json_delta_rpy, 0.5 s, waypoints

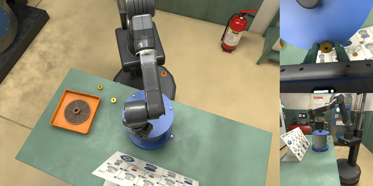R 626 -112 242, 0 0 -100, 68 73 0, 41. Base. Camera 917 -111 1170, -45 4 -89, 20 98 -6

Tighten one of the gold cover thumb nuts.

{"arm": {"position": {"x": -0.5, "y": -0.1, "z": -0.3}, "rotation": {"roll": 0.1, "pitch": 0.0, "yaw": 67.0}}, "base": {"forward": 0.1, "left": -0.1, "turn_left": 0.0}}
